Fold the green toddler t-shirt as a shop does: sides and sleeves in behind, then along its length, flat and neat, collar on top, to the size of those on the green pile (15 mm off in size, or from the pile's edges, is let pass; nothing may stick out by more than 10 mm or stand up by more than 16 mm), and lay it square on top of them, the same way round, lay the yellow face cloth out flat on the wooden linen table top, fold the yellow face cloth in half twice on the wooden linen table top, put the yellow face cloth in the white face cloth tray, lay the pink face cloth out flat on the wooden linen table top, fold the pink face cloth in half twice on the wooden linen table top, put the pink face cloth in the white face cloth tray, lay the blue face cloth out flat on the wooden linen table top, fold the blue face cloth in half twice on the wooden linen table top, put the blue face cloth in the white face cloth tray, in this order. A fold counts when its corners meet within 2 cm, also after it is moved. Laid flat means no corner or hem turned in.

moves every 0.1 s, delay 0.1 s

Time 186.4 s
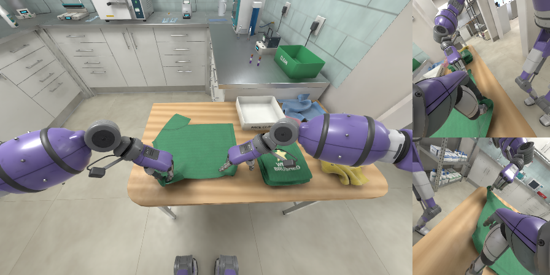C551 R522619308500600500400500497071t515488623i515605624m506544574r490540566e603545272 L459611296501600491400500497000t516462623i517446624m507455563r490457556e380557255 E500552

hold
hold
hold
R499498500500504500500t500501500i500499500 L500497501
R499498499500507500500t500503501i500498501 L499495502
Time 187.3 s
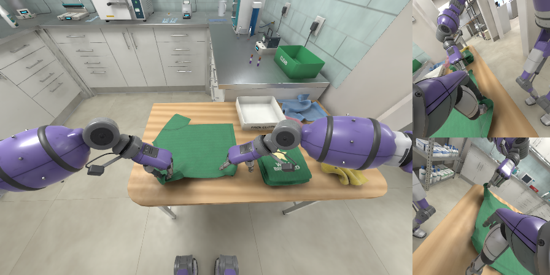C551 R522618307500600500400500510067t515491624i515603625m506544574r490540566e604545271 L459609297501600492400500497000t516462623i517446624m507455563r490457556e379556255 E500552

R498496498500517500500t500504501 L498491504
R497495498500517500500t500509502i500493502m500500498r500501498 L499491505501500500500
R497495497500518500500t500504500i500496500m501500500r500501500 L499490505502500500500
R497495497500518500500t500501500 L498490505502500500500
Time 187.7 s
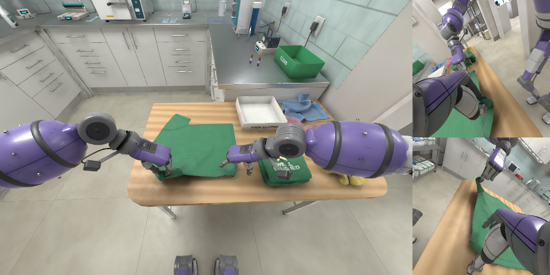C551 R521616307500600500405500532059t515497625i515598626m506544574r490540566e606545268 L458605299501600494400500497000t516462623i517446624m507455563r490457556e379555256 E500552

R497495497500519500500t500496499i500505499m500500501r500500501 L498490505
R497495498500519500500t500501499i500502498 L498490505501500500500
R497495498500518500500i500498498 L499491505502500500500
R497495498500518500500t500505500i500493499 L498491505
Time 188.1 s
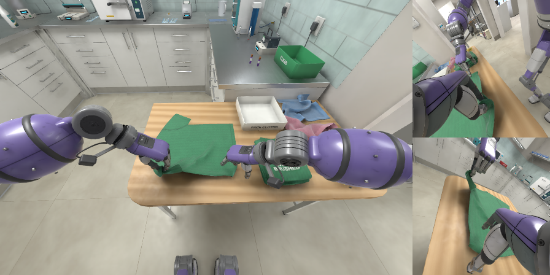C551 R520614305500600500417501555057t515498625i515596627m506544574r490541566e607547265 L458601301501600496400500497000t516462623i517446624m507455563r490457556e379554256 E500552

R497495498500517500500t500505500i500498499e498506500 L498491505502500501500
R497495498501516500500t500505500i500496500e497506501 L498491504
R498496499501515500500t500504500i500496500e497506502 L499492504501500500500
R497497498500514501500t500504500i500495500 L499493503
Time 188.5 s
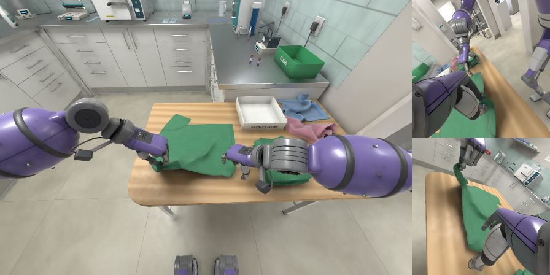C551 R519613305500600500432500574048t515504625i515589625m506544574r490541566e606550265 L457598303500600499400500497000t516462623i517446624m507455563r490457556e379553257 E500552

R498497498500511500500t500501500i500499500 L499494503501500500500
R498497498500509500500t500505500i500495500r500500499 L499495503
Rt500501500i500499500r500499500
R499500500500502500500t500502500i500497500
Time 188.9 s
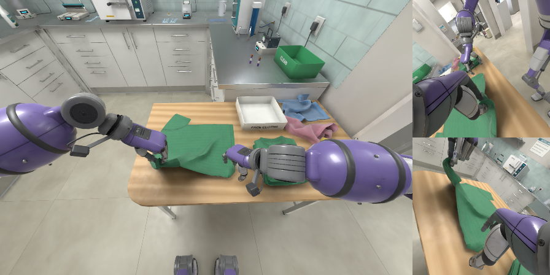C551 R518611304500600500446500584042t515507625i515585625m506544574r490541566e605553266 L457595304500600500400500497000t516462623i517446624m507455563r490457556e379552257 E500552

Ri500501500
R500500500
hold
hold
R499501500501503500500t500502500i500499500
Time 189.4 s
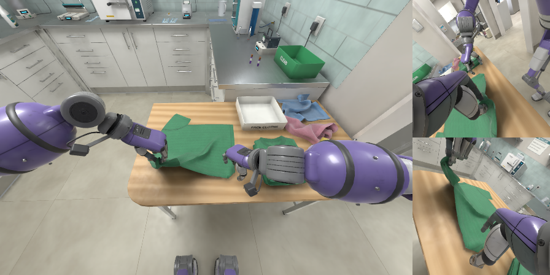C551 R517611304500600500447500585039t515509625i515584625m506544574r490540566e604554266 L457595305500600500400500497000t516462623i517446624m507455563r490457556e379552258 E500552

R497501499502506501500t500503500i500496500
R495503498503509502500t500501500i500498500
R495505498504510502500t500504500i500495500
R494508498505511502500i500495500
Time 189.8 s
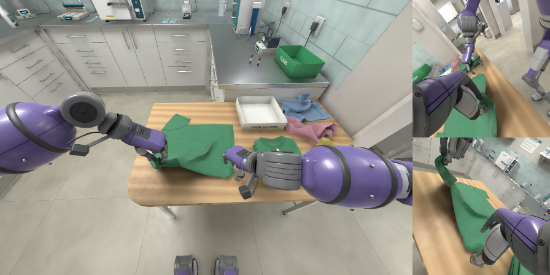C551 R516612304498600503455496589036t515511625i515581625m506544574r490540566e603556266 L457595305500600500400500497000t516462623i517446624m507455563r490457556e379552258 E500552

R494510498506512501500t500504500i500495500
R493512498506513502500t500504500i500495500
R493513498505513502500t500504500i500495500
R494514498505512502500t500504500i500495500
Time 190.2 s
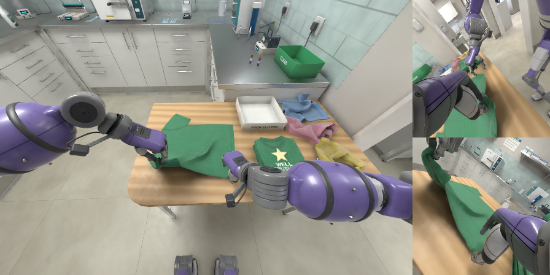C551 R513616303497599512472488595028t515516625i515575625m506544574r490540566e598565265 L457595305500600500400500497000t516462623i517446624m507455563r490457556e379552258 E500552

R495515499505511501500t500504500i500495500
R496515499505509501500t500504500e487516498
R497513499504507500500t500505500i500496500
R498508500t500505500
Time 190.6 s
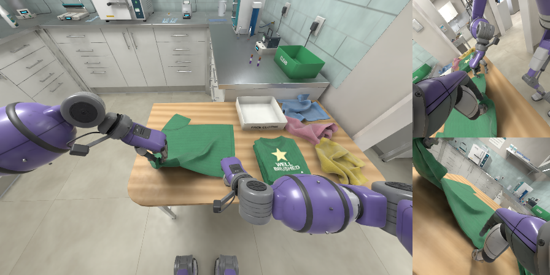C551 R512622303497598519486481597021t515521625i515570626m506544574r490540566e593573264 L457595305500600500400500497000t516462623i517446624m507455563r490457556e379552258 E500552

R499504501500501500500t500505500i500496500
R500502503498500500500t500505500
Rt500504499i500496499
R500501503498500499500t501508498i501491498m500500498r500501498
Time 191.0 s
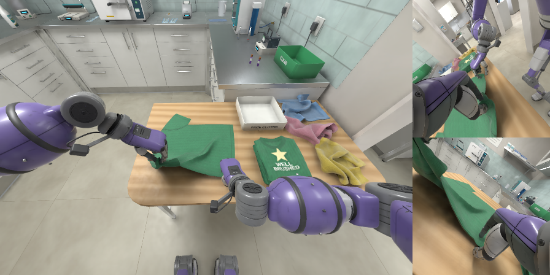C551 R511623304498598518488482598014t515526625i516566626m506544574r490540566e591575264 L457595305500600500400500497000t516462623i517446624m507455563r490457556e379552258 E500552

R500501503498500499500t501508498m500500497r500500497
R500501503498500500500t501508498i501491498m500500497r500500497
R500501502498500500500t500507498i500494498m500500497r500500497
R500500502498500500500t500505499i501495498m500500497r500500497
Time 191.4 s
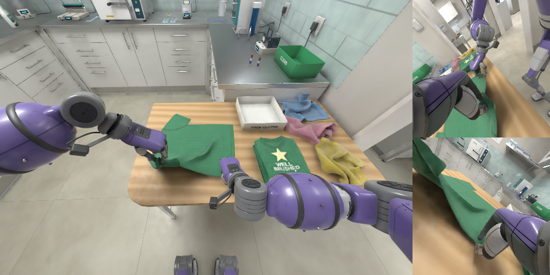C551 R511624304498599515488484598000t516535622i517556623m506544571r490540563e591575265 L457595305500600500400500497000t516462623i517446624m507455563r490457556e379552258 E500552

R500500502497500500500m500500497r500500497
R500500502t500503500i500498500m500500497r500500497
R500500502498500500500i500498500m500500497r500501497
R500500502498500499500i500497500m500500497
